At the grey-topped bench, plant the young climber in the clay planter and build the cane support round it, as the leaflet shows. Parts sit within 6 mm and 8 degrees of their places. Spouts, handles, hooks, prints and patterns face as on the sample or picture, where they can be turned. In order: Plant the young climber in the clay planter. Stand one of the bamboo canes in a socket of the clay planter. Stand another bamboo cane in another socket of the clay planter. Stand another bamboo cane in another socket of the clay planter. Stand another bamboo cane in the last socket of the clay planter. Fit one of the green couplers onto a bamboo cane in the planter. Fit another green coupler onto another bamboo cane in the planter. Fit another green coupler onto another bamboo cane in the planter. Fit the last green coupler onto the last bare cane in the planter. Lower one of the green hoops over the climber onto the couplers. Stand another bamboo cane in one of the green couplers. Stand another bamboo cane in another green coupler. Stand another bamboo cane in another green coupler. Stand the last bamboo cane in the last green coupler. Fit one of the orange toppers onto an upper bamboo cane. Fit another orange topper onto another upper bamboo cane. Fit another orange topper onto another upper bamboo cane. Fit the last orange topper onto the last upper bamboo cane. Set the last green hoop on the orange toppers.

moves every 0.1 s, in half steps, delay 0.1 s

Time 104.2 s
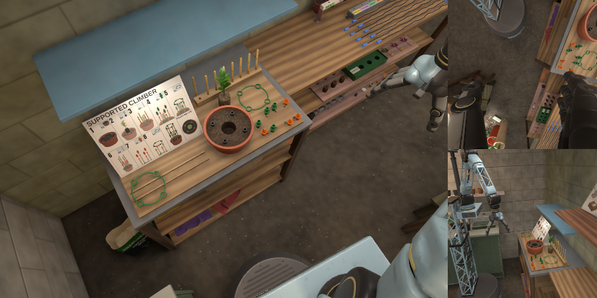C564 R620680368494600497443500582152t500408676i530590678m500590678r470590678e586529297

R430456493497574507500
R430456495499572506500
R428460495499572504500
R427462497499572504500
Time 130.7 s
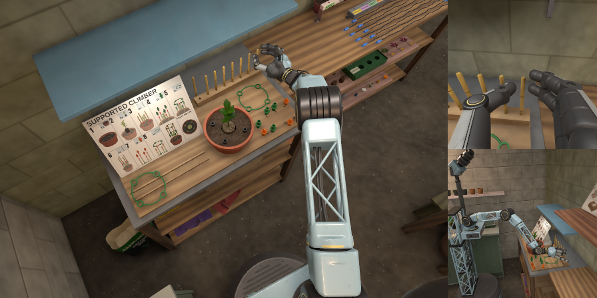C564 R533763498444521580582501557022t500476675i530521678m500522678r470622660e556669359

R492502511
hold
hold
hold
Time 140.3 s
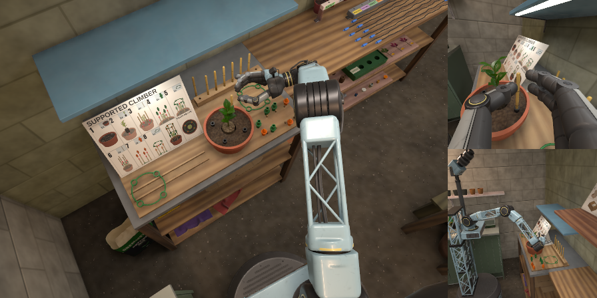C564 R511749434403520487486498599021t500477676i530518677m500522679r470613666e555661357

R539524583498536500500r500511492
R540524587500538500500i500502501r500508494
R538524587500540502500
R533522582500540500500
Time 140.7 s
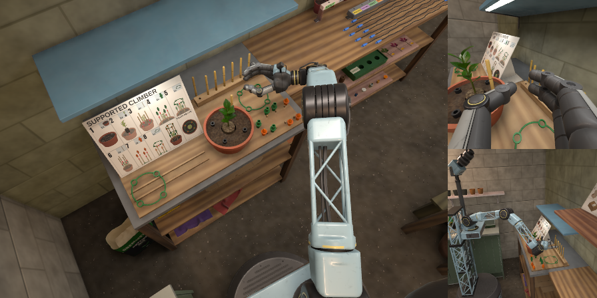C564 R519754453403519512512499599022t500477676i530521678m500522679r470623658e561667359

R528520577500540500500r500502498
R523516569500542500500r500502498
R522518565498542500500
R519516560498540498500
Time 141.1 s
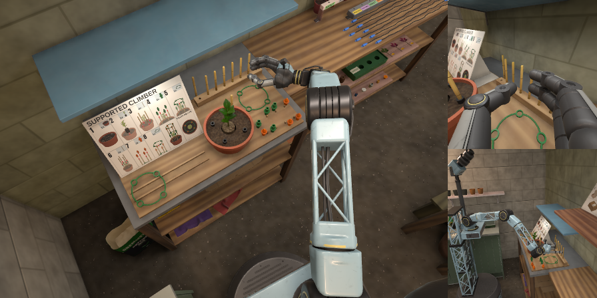C564 R525758469410519539540500592022t500477676i530522678m500522679r470623659e563668359

R514514554498540498500r500503497
R509510547500540498500
R509510543500540500500
R506510542500538500500
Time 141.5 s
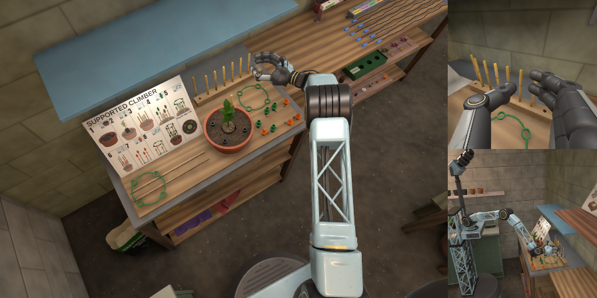C564 R529760481424520562564500577022t500477676i530522678m500522679r470622659e561664358

R503512536498532498500
R501506520498520498500
hold
hold
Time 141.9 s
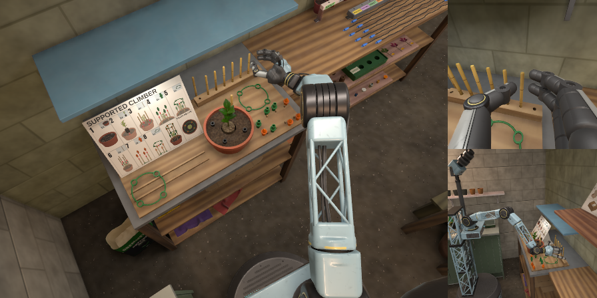C564 R530762486435521573574501567022t500477676i530522678m500522679r470622659e559663358

hold
hold
hold
hold
hold
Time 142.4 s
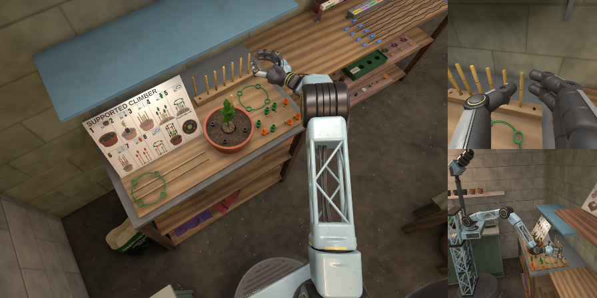C564 R530762486435521573575500567022t500477676i530522678m500522679r470622659e558663358

hold
R489502510
R479506521
R472508527502500500500
R472508527
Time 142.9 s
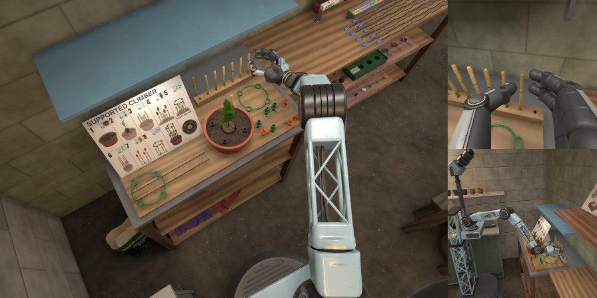C564 R526763490435521573574500567022t500477676i530522678m500522679r470622659e557666359

R475506522
R481504519
hold
R498502502
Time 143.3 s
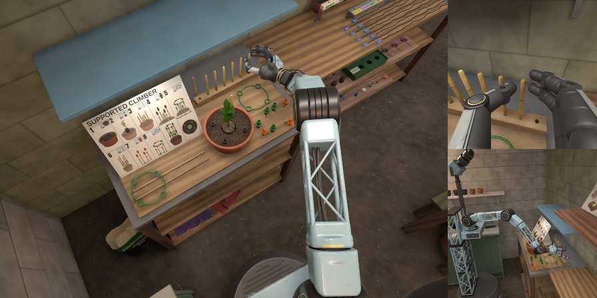C564 R522764493435521573574500567022t500477676i530522678m500522679r470622659e555670360

hold
hold
Rt500501501i500498500m500497500r500502498
Rt500504501i500495500m500494500
Rt500505500i500495500m500494500
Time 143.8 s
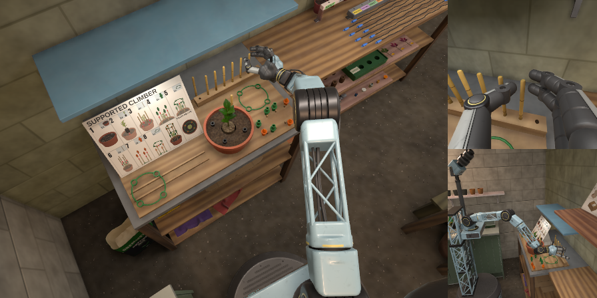C564 R522764493435520573575500567018t500478676i530520678m500520679r470622660e555670360

Rt500506500i500494500m500494500r500503497
Rt500506500i500494500m500494500
Rt500506500i500494500m500494500
Rt500503500i500494500m500497500
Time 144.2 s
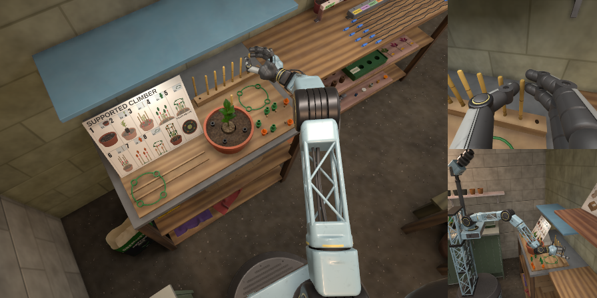C564 R522764493435520573575500567007t500484677i530513678m500514679r470621660e555670360

Rt500500499i500494500m500499499
Rt500505498i500498499m500494498
Rt500511496i500495497m500489496r500500499
Rt500516493i500492495m500486494r500496503
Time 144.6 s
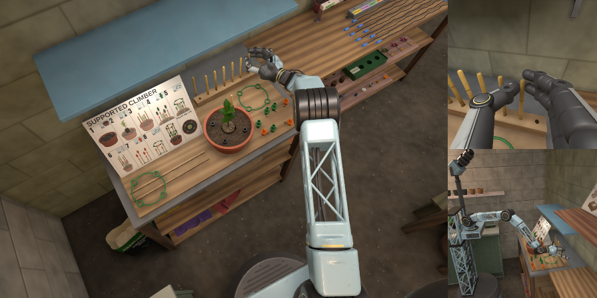C564 R522764493435520573575500567005t500485676i530507677m500514679r470620661e555670360

Rm500485493r500494505
R500496500i500495498m500483493r500495504
R500478500t500512495r500496503
R500458500r500496502
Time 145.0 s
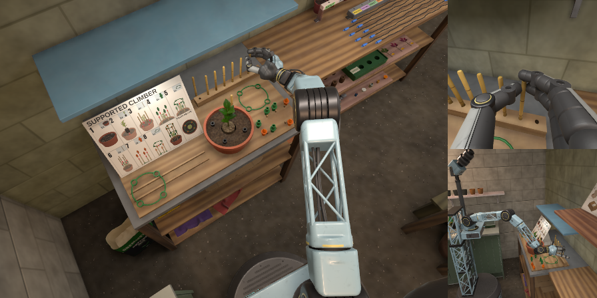C564 R522762494435520573575500567003t500488675i530500674m500515679r470612668e555669359

R500448498500502500500r500497502
R499450494500506500500r500498501
R499452478500514502500r500495503
R500452460502524502500
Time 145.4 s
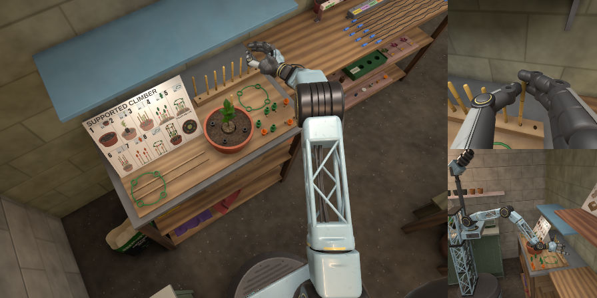C564 R522752492439520577578500562003t500488675i530500674m500515679r470607671e554657356

R498446438505532503500e463398459
R494442422505534503500m500481492r500497502e452394451
R490440419507534503500e447402447
R488442421509534503500e443414446
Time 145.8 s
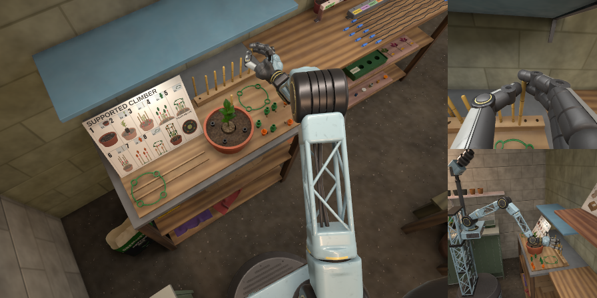C564 R522741479456516588589500545003t500488675i530500674m500515679r470603673e548640349

R482446424507536503500
R475448429506536501500t500511495r500501499
R470452434506534501500
R469458440506534501500r500500499
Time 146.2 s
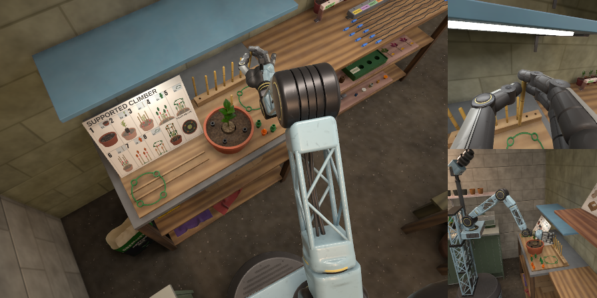C564 R518728461482510598598500518003t500488675i530499674m500515679r470603673e532621335

R465464445504536499500r500498501
R462466447504536499500r500496502
R458470452502534500500r500495502
R457476456500534500500
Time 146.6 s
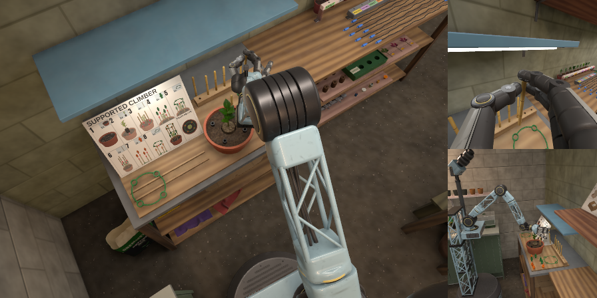C564 R511720450507508599600500493003t500488675i530499674m500515679r470599675e519614325

R455478456500536500500r500497501
R453482457500536498500t500511496r500497501e431502462
R449488457498538498500
R449492457496538501500
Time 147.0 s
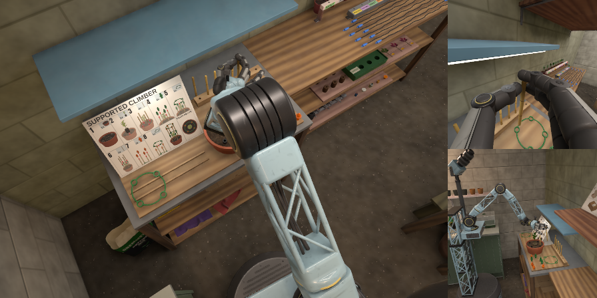C564 R502716441531509595595499469003t500488675i530499674m500515679r470595676e506613317

R447496458496540503500
R447500456496540503500
R445506456494540503500
R445510456494540503500
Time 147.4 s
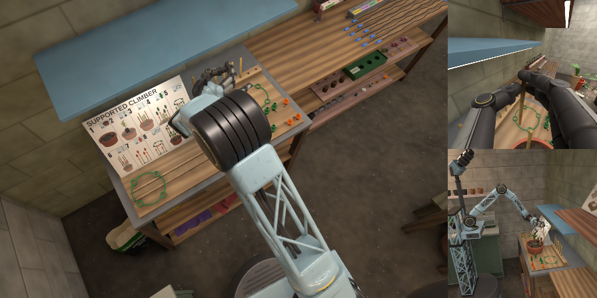C564 R492716431556513582582499443003t500488675i530499674m500515679r470594676e496618314

R449516455494540503500
R451522455494540503500
R453530455497540505500
R457536456497538505500
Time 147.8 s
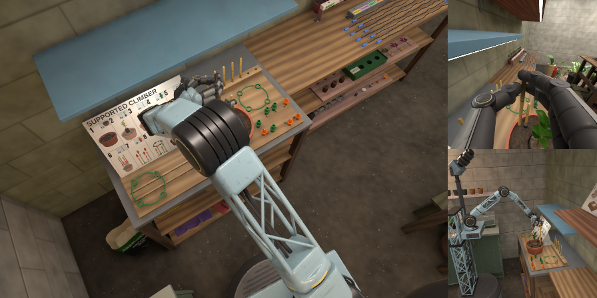C564 R482721420577518562563499422003t500488675i530499674m500515679r470594676e486628316

R464542463497536505500
R473546470498534502500
R485544482498524502500
R493536493500514500500
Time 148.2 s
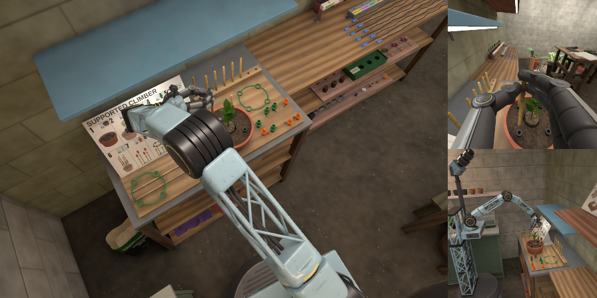C564 R476730413588521542544498410003t500488675i530499674m500515679r470594676e480642321

R500518498500508500500
Rm500480491
hold
hold
